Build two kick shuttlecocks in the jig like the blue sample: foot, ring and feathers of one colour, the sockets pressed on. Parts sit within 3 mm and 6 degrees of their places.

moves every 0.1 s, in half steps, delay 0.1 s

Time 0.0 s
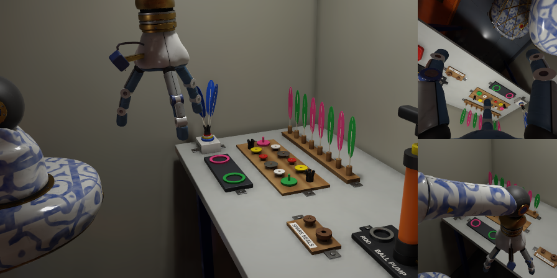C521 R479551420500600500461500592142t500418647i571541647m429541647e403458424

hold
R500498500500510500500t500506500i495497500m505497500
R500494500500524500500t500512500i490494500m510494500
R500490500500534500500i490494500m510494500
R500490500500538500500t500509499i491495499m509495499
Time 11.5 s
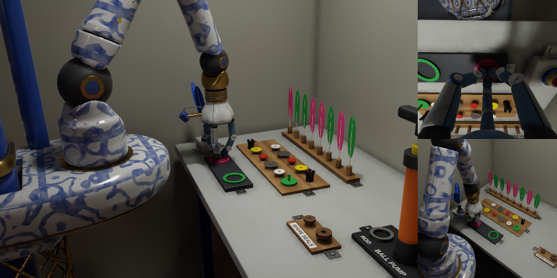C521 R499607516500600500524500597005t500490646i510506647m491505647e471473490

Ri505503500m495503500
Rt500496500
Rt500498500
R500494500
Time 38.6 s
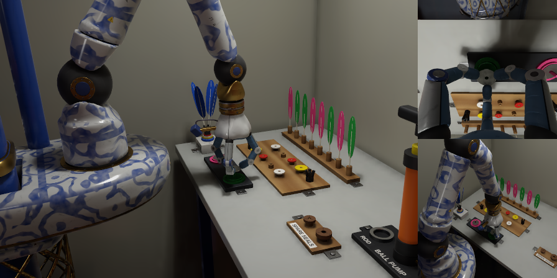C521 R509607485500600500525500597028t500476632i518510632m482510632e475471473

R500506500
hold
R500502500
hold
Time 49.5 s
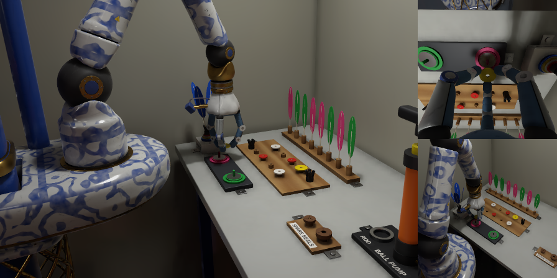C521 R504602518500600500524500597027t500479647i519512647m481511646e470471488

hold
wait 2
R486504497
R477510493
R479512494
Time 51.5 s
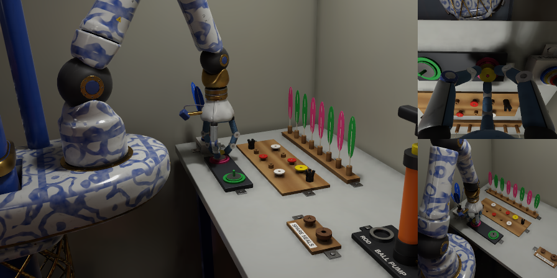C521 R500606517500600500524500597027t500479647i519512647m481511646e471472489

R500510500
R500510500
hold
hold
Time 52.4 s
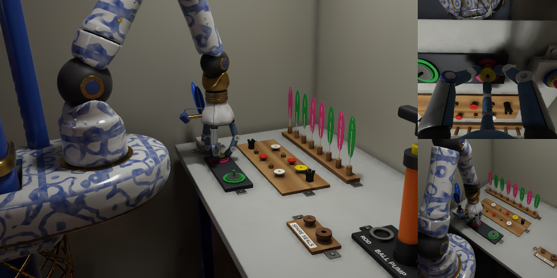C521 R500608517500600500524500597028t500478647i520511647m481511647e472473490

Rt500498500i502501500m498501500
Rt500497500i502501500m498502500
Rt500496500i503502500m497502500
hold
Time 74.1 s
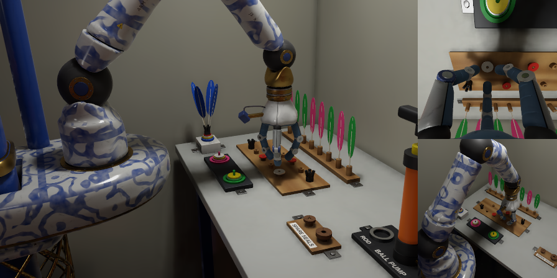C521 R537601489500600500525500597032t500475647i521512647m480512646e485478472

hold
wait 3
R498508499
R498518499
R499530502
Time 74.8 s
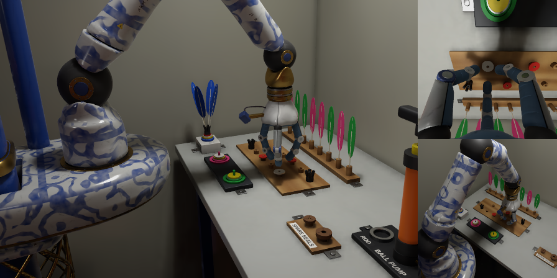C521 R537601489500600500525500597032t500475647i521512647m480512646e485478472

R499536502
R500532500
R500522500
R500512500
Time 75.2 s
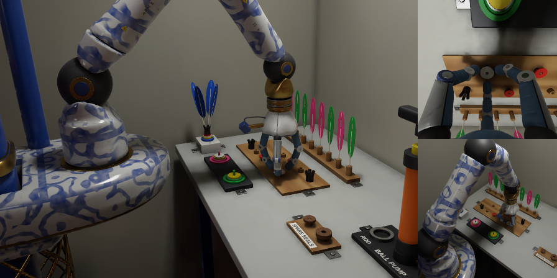C521 R537608489500600499525501597032t500475647i521512647m480512646e489482473

hold
hold
R500500500
hold
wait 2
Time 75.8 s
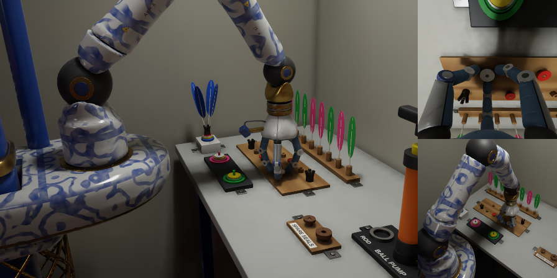C521 R537610489500600499525500597032t500475647i521512647m480512646e490483473

Rt500505500i496497500m504498500
hold
Rt500505500i495497500
Rt500505500i495497500m504498500
Rt500502499i497498499m502499499
Rt500503498i496498497m503498498
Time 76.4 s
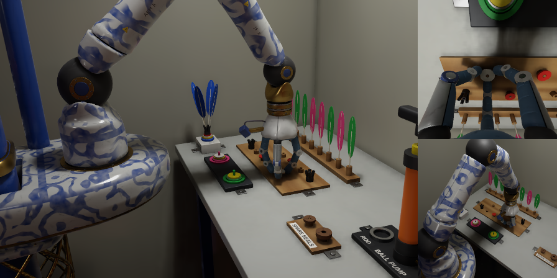C521 R537610489500600499525500597024t500480647i518510647m482510647e490482473

Ri496498497
R500498500
R500494500i497498499
R500492500
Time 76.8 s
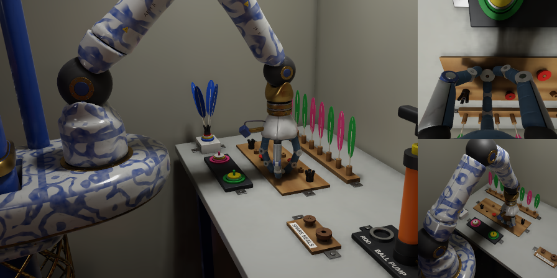C521 R537610489500600499525500597024t500480646i517510646m482510646e490482473

R498480499
R496460499e475478499
R474456496e462466499
R436470493e450460496
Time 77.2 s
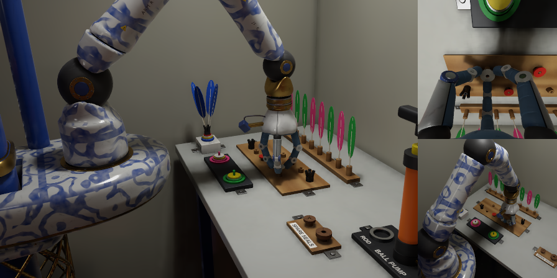C521 R537605489500600500525500597024t500480646i518510647m483510646e487480473

R407486491e446460497
R401496490e448464497
R418502490e460474498
R446502495e475486499
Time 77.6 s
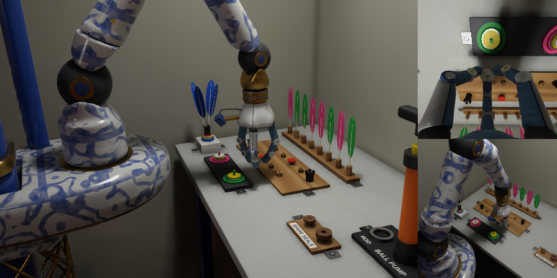C521 R521601487501600500525500597024t500480646i518510647m483510646e476472472

R471500498e487492500
R485500499e496498499
R494500498501498503500
hold
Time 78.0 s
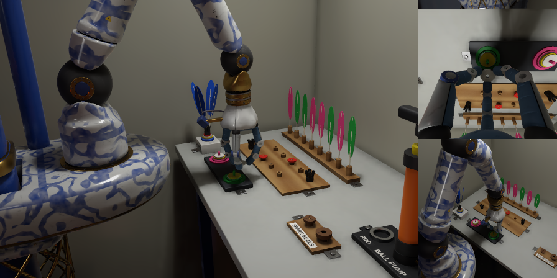C521 R513601486500600499525500597024t500480646i518510647m483510646e472469472

Ri497497498m503499499
hold
hold
hold
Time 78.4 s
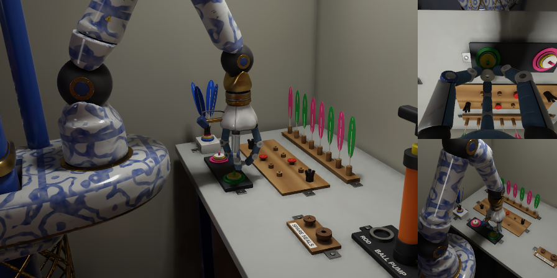C521 R512601486500600500524500597024t500480646i518510646m483510646e473469471

R488506498
R476510495
R478512496
R486512497
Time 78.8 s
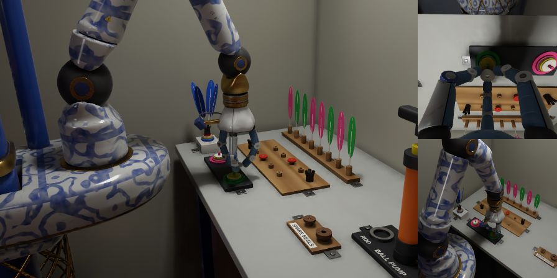C521 R510603486499600500524500597024t500480646i518510646m483510646e472469471

R494510498
R498508499
R500506500
R500506500
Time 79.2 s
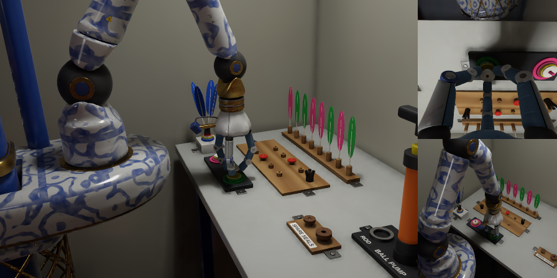C521 R508605485500600500524500597024t500480646i518510646m483510646e473470472

hold
R500502500
hold
hold
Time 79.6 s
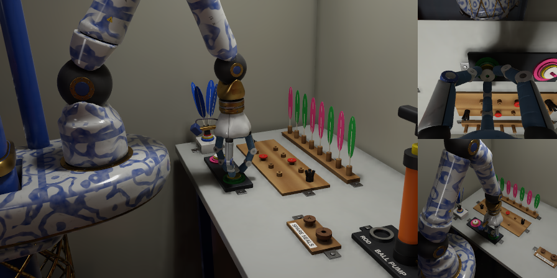C521 R508606485499600500524500597024t500480646i518510646m483510646e474470472

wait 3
R500504500
R498508499
R500508500
hold
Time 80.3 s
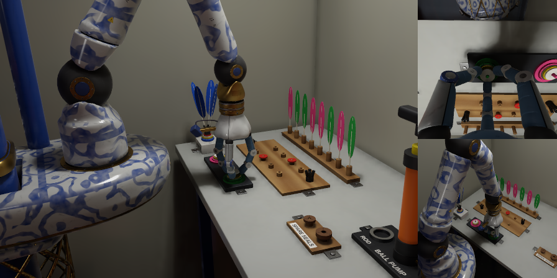C521 R508607485499600500524500597024t500480646i518510646m483510646e475471472

R500500500
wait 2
Rt500501500i498499500m502499500
Rt500501500i499500500m501500500
Rt500499500i501500500m499500500
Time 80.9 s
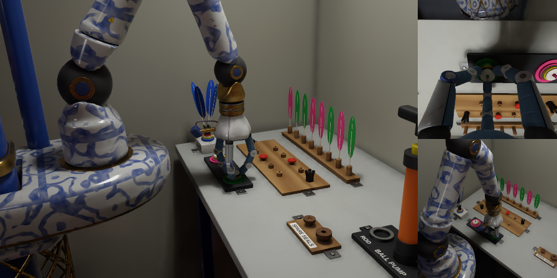C521 R508607485499600500524500597024t500480646i518510647m483510646e475471472

Rt500498500i502501500m498501500
Rt500497500m498501500
Rm498501500
Rt500498500i501501500
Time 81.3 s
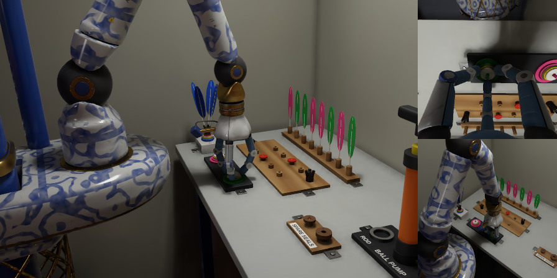C521 R508607485499600500524500597029t500478647i520511647m481511646e475471472

hold
R500494500t500499500i501501500m499501500
R500484500
R505474508
R517470523m499500500
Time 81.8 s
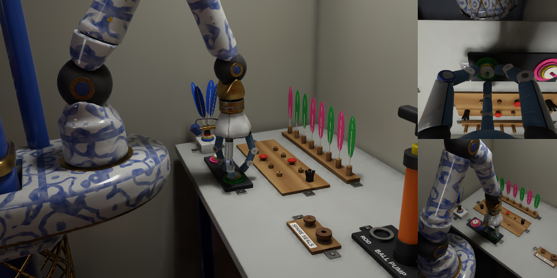C521 R508605485500600500524500597032t500476647i521512647m479512646e474470472

R534476545
R551486564
R558496578
R560500580
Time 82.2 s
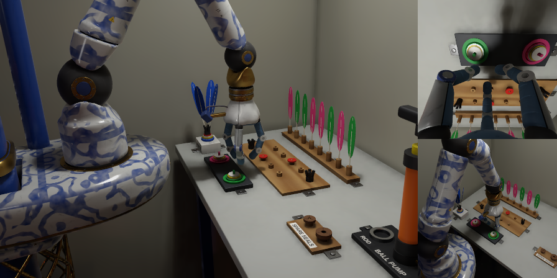C521 R516601496499600500524500597032t500476647i521512647m479512646e474470475

R555502576501500498500
R551500568
R540500553
R526500533
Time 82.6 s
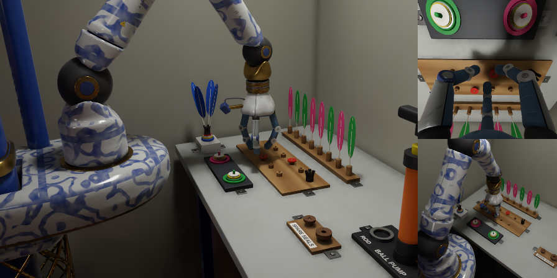C521 R527601511499600500524501597032t500476647i521512647m479512646e481477483

R513500518
R505498508
R503500503
hold
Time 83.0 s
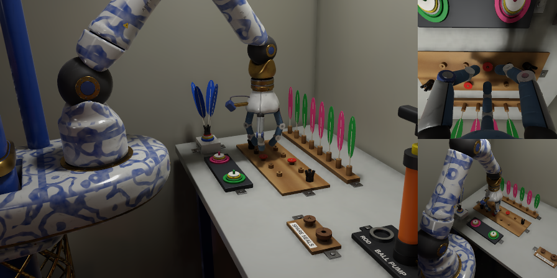C521 R530601515500600500524500597032t500476647i521512647m479512646e483479485

R500500500
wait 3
R500508500t500502499i497499499m502499499
R500518500t500503499i496498498m503498499
R500530500t500501500i498499500m501499500
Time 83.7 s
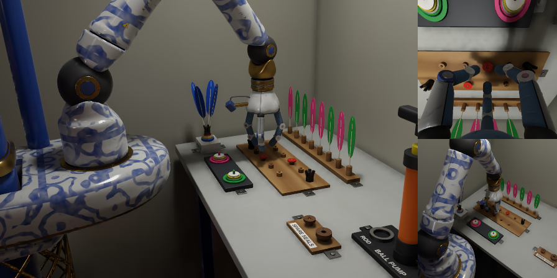C521 R530601515500600500524500597032t500476646i521512647m479512646e483479485

R500536500t500502499i498498499m502499499
R500530500t500501500i498499500
R500522500t500500501i501500501m500500501
Rt500499501
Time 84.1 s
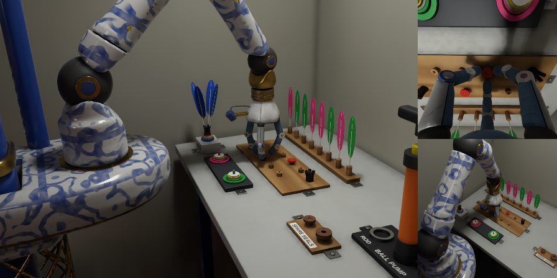C521 R530608515500600500524500597026t500479646i518510646m481511645e486483487

R501506498i502501501
hold
R500500500
hold
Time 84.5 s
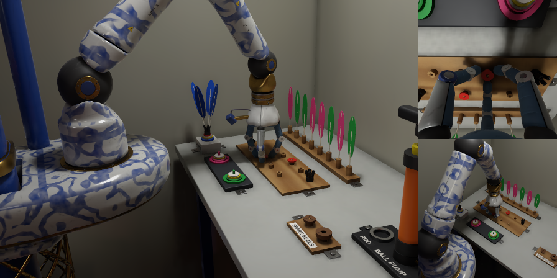C521 R530610515500600500524500597028t500478647i519511647m480511647e487484487

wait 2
Rt500505500i495497500m505497500
hold
Rt500505500i495497500m505497500
Rt500505500m505497500
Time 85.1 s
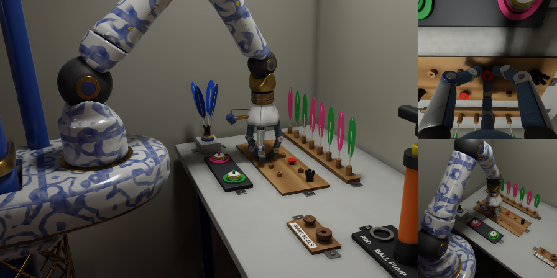C521 R530610515500600500524500597021t500481647i516509647m484509647e487483487

Rt500503499i495497498m505498498
hold
Rt500502498i495497497m504498497
R500498500
R500496500
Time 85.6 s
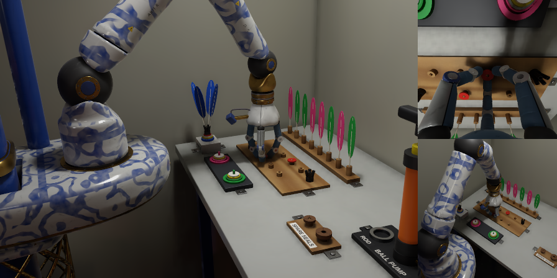C521 R530610515500600500524500597020t500482647i516509647m485509647e487483487

R500494500
R500486500
R500476500
R487468500
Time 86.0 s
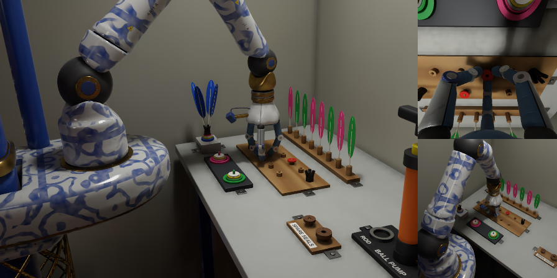C521 R530608515500600500524500597020t500482647i516509647m485509647e486483487

R467462502
R441468508
R419486510
R411500509i497498499m502498499
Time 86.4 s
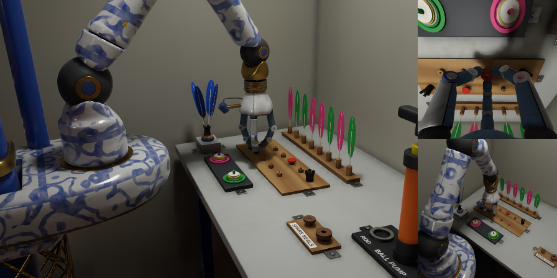C521 R523601516500600500524500597020t500482647i516509647m485509647e480477486

R417502509
R435502508
R457502505
R478502502
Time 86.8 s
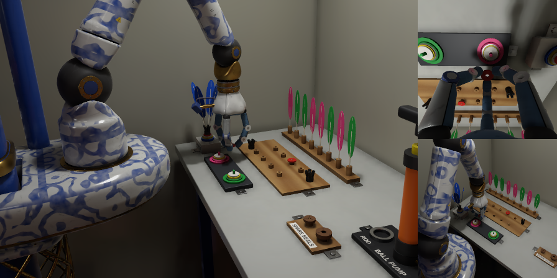C521 R507601517501600500524500597020t500482647i516509647m484508647e471472487

R489500500
hold
hold
hold
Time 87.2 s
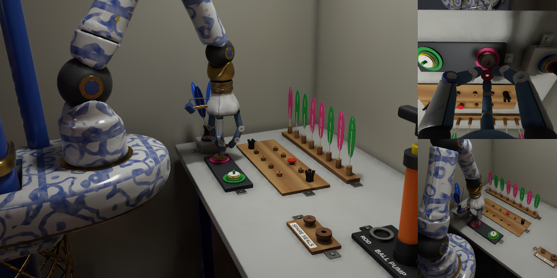C521 R503602518500600500524500597020t500482647i516509647m484508647e470471487

R500500500i496497498m503499499
hold
hold
R488504498
R479510494
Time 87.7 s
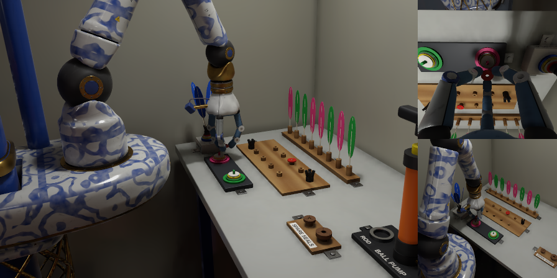C521 R503602518500600500524500597020t500482647i516509647m484509647e470471487

R479512494
R488510498
R494508498
R498508499
